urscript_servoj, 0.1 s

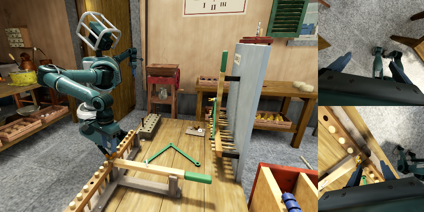R joints 75 140 -93 104 -81 75 -75, 51 -635 146, 0 0 -100, -60 80 0, 52. L joints 92 74 -66 133 110 -109 63, 298 280 278, 0 0 -100, 0 -100 0, 110. Torso joints 336. Base. Camera 94 -1266 571, 26 89 -37, 96 -28 -1
servoj([1.3062, 2.4428, -1.6235, 1.8131, -1.4222, 1.3106, -1.3022]) # right
rq_move(135) # right
servoj([1.6121, 1.2905, -1.1433, 2.3268, 1.9158, -1.8977, 1.0982]) # left
rq_move(0) # left
set_torso([0.336])
set_base([0.000, 0.000, 0.0000])

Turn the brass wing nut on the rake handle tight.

servoj([1.3231, 2.4016, -1.6272, 1.7074, -1.4160, 1.3286, -1.5144]) # right
rq_move(134) # right
servoj([1.6131, 1.2894, -1.1427, 2.3267, 1.9169, -1.8987, 1.0997]) # left
